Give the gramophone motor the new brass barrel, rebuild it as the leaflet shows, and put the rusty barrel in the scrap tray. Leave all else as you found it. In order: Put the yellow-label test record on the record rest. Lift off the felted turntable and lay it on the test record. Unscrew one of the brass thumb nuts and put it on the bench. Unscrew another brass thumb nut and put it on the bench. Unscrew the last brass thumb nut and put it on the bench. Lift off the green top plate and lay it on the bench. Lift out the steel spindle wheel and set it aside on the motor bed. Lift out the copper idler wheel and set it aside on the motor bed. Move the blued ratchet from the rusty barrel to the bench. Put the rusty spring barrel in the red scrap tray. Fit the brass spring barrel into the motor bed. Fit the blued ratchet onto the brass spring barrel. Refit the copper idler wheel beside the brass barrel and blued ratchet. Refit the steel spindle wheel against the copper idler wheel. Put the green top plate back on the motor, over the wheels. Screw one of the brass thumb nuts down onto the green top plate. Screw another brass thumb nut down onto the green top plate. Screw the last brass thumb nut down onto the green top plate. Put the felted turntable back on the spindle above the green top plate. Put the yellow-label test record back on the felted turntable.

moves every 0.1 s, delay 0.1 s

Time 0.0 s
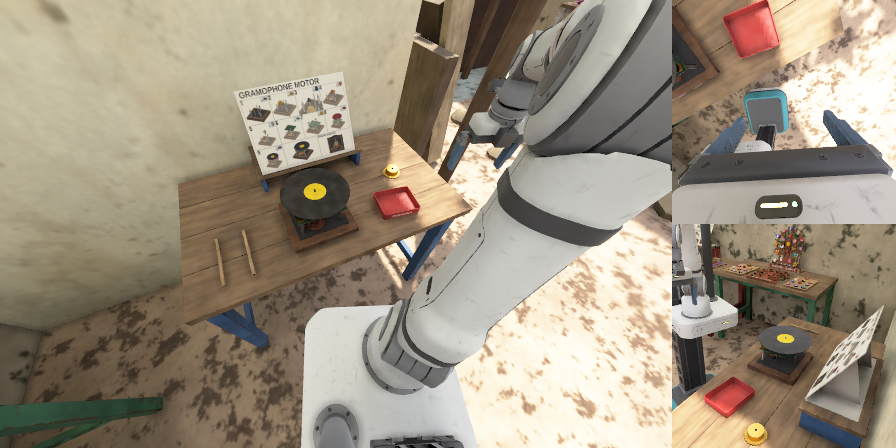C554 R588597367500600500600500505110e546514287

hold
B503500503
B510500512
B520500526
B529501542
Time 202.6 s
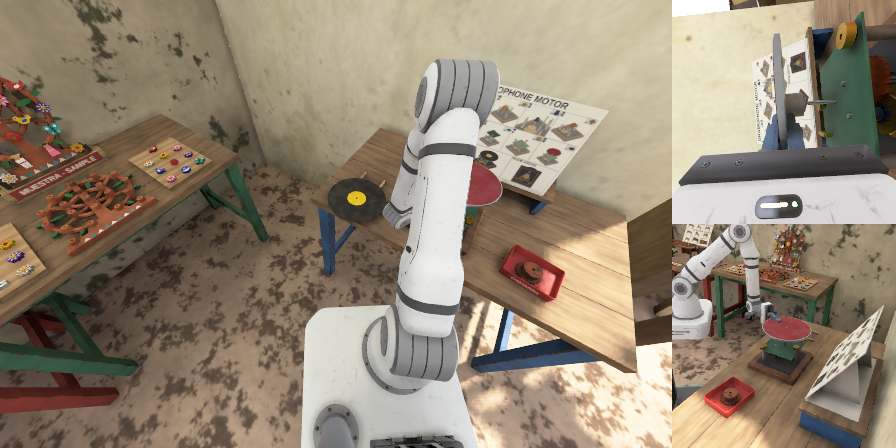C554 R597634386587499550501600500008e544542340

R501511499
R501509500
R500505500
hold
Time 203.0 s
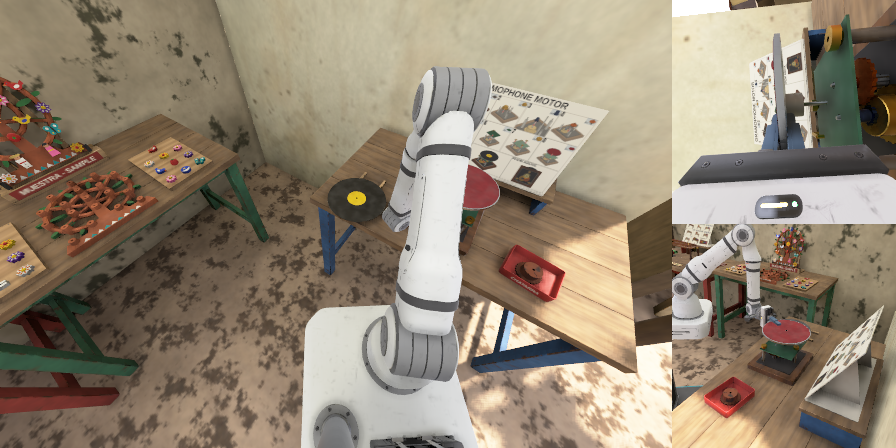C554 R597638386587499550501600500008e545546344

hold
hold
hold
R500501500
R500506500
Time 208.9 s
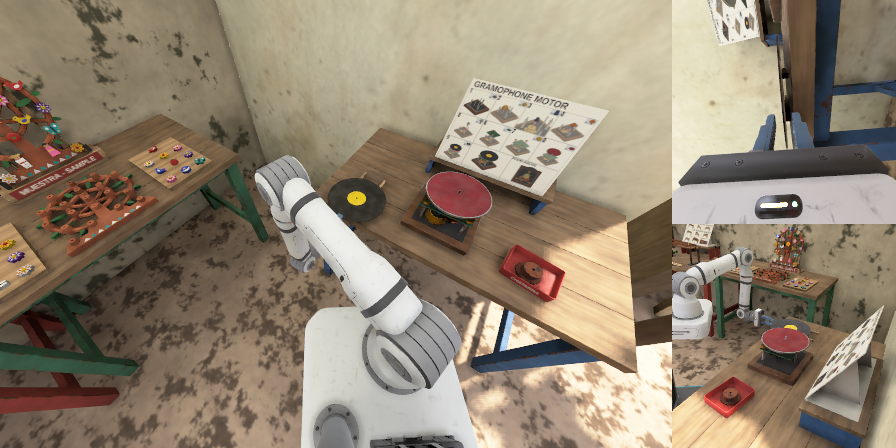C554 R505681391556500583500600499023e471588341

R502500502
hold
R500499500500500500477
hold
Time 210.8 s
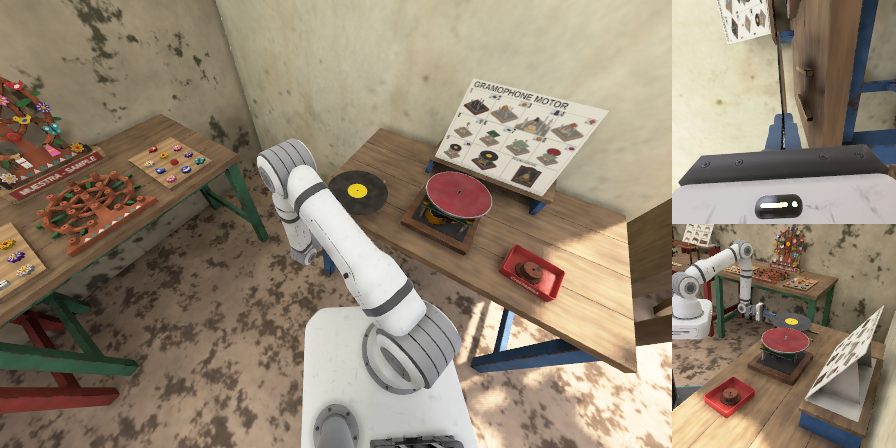C554 R506669392556499583501600501002e476576340

hold
hold
R500499500501500499500
R500497500
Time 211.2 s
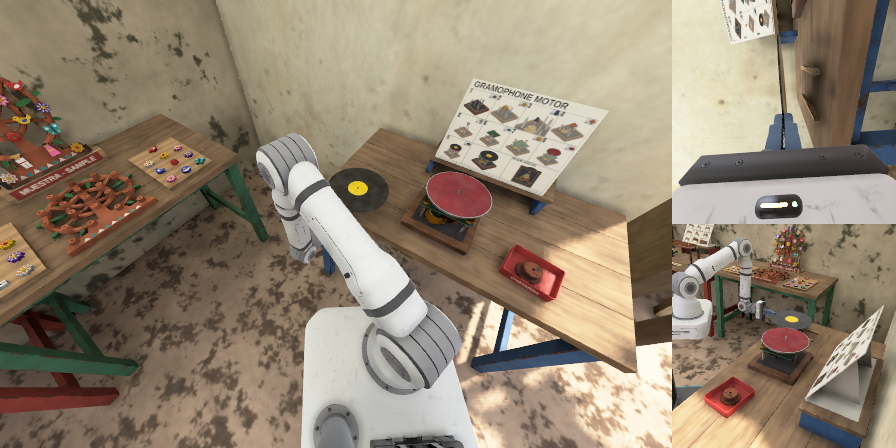C554 R506665392556499583501600501002e477573339

R500491500
R500483500
R502472499
R506465499501501499500
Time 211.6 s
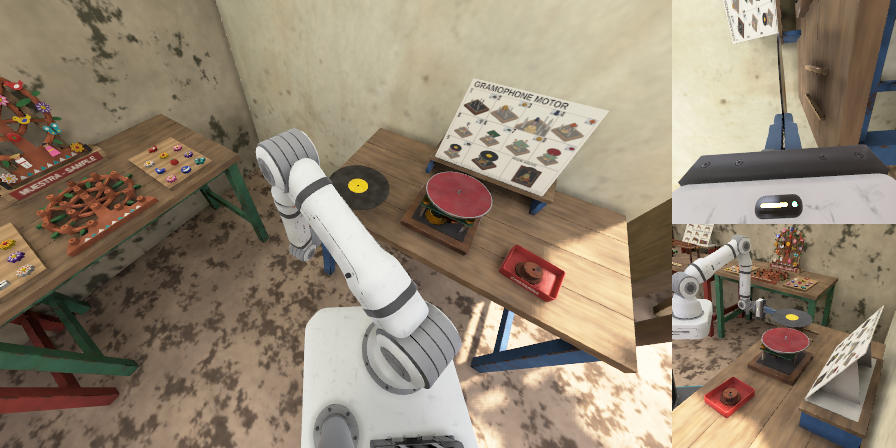C554 R506662392556498583501600501002e478570338

R514466497501503499500
R522471496502504500500
R532479495502505500500
R541485493501507499500
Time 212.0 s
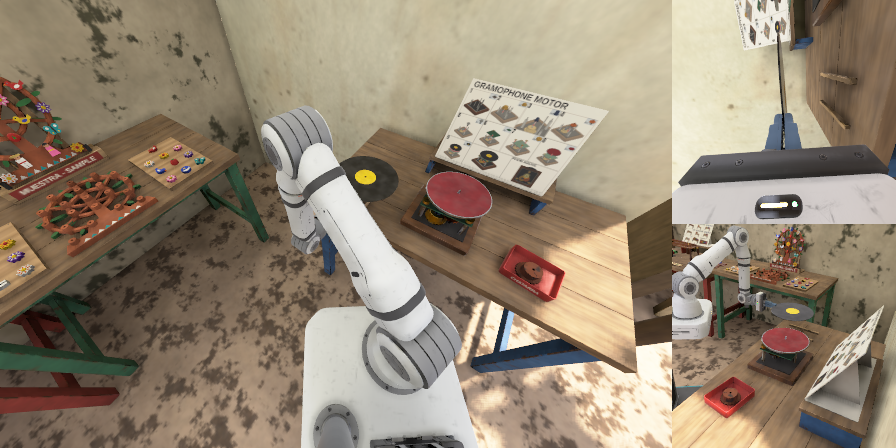C554 R513648391559498581501600502002e484558335

R548490492500508499500
R552493491501509499500
R554494490501509499500
R553494490501509499500
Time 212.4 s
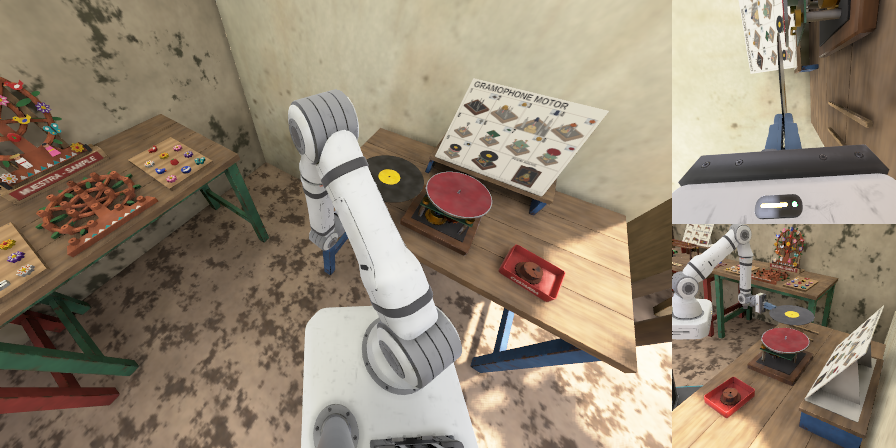C554 R533644388568498573502600502002e495553338

R553494490501509500500
R553494490501509500500
R553494491501509499500
R553494490500509499500
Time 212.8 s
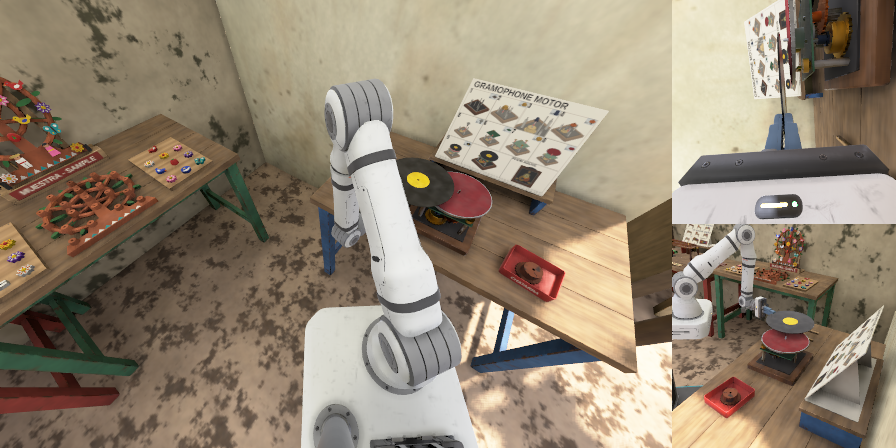C554 R555642384576498564501600502002e509551343

R553494490500509499500
R551495490501509499500
R546500491501508499500
R538504493501507499500
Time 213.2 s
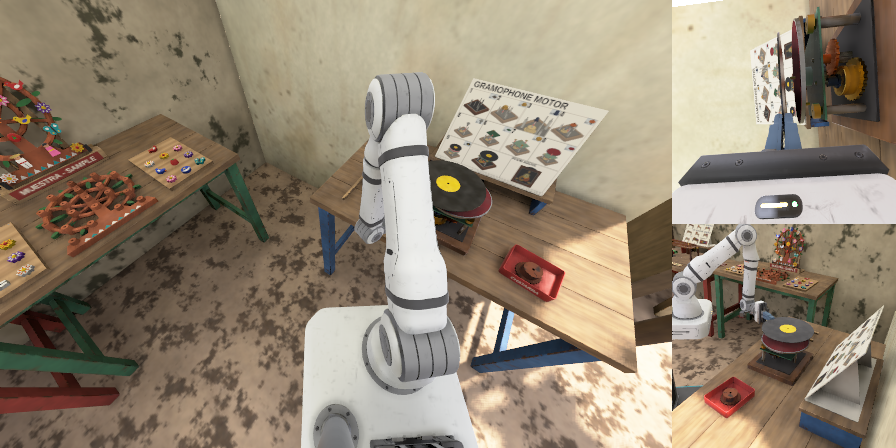C554 R576641381584497554502600501002e525549346

R522504495
hold
hold
hold
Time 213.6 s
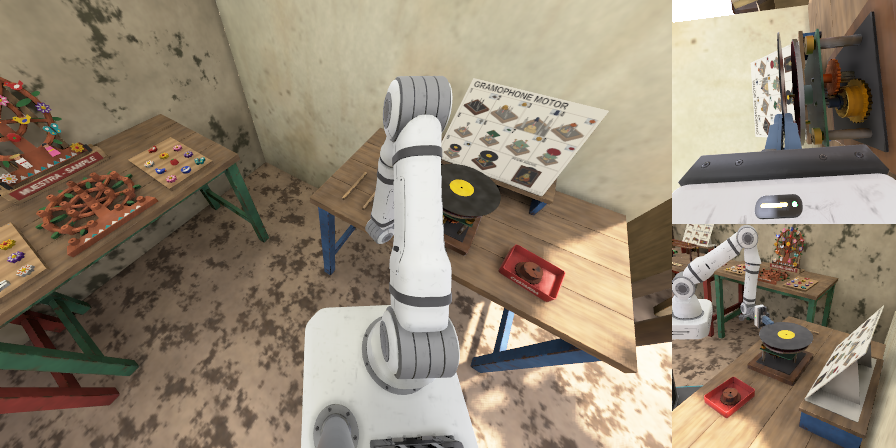C554 R584642379586497550502600502002e534551348

hold
R500499500
R500500500
R501504500
R501508499
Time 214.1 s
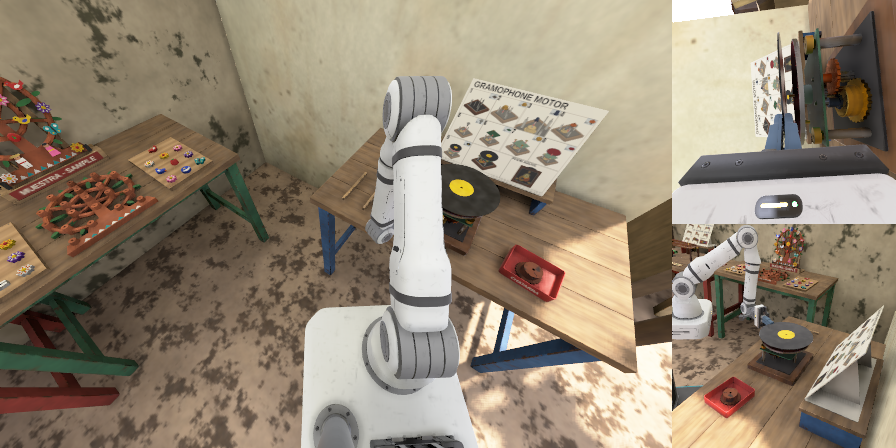C554 R584642379586497550502600502002e533551348

R500510499
R500509500
R500507500
R500504500
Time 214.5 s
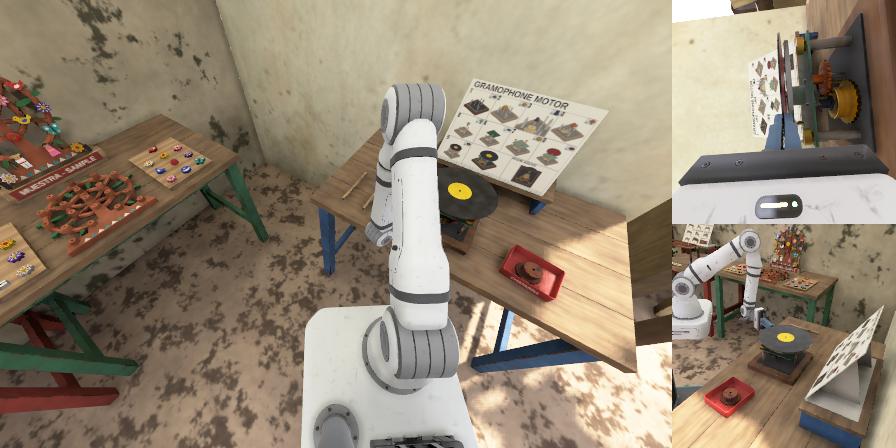C554 R584646379586497550502600502002e534554351

hold
hold
hold
R500500500499500500518
hold
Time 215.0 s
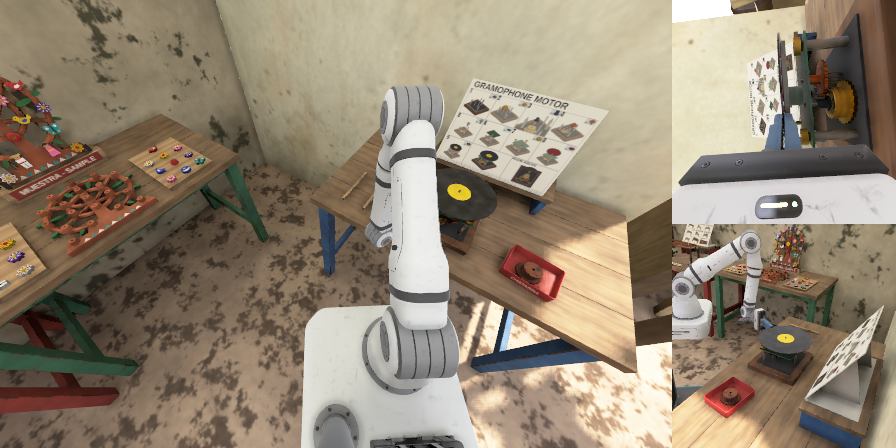C554 R584647379586497550502600501002e533556352

R500499500
hold
hold
hold
R495500497
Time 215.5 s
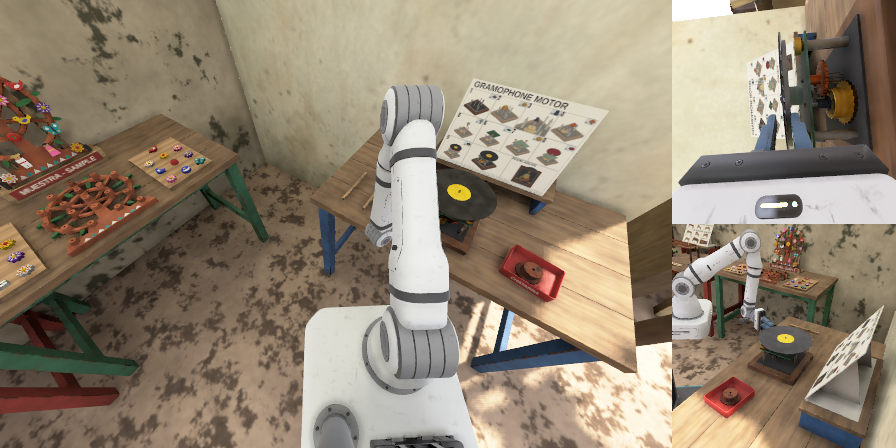C554 R584647379586498550502600501020e533555352

R486500492
R476500486500500500540
R468500482501500500540
R465500480500501500540
